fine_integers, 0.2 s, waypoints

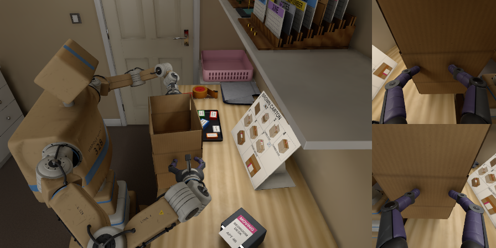R 438 -190 242, 1 95 -31, 100 -1 0, 60, tips 0 -38 146, 0 39 146. L 436 110 244, 1 -95 -32, -100 -1 0, 60, tips 0 38 146, 0 -38 147. Base. Camera 366 -807 872, 10 80 -60, 99 -14 -2
43806,-18952,24228,-14440,-14318,-10486,6023,0,-3817,14589,0,3866,14628,43636,10972,24362,14492,-14392,10426,5974,0,3827,14606,0,-3807,14681,0,0,0

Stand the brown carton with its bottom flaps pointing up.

43786,-18416,24276,-14345,-14351,-10464,5667,0,-3706,14654,0,3661,14709,43586,10429,24385,14410,-14416,10410,6411,0,4028,14706,0,-4081,14775,266,527,-97
